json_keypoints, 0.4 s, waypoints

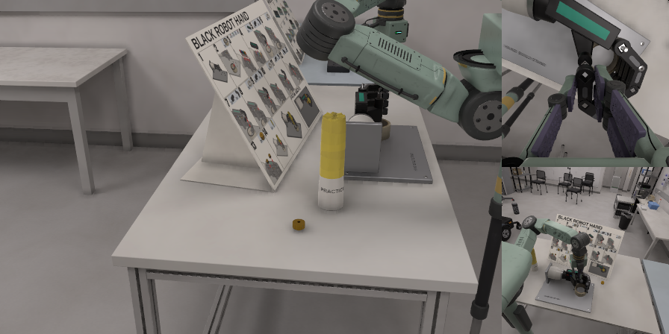R 400 -303 196, 0 0 -100, 47 -88 0, 21. Base. Camera 512 1155 609, 15 -89 -43, -99 -16 -2
{"arm": {"points": [399.3, -303.1, 316.5, 390.3, -285.0, 196.5, 409.4, -321.2, 196.5]}, "base": [0.0, 0.0, 0.000]}

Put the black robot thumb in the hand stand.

{"arm": {"points": [400.2, -303.4, 311.8, 396.2, -294.4, 191.8, 405.6, -312.1, 191.8]}, "base": [-0.1, -0.1, 0.000]}
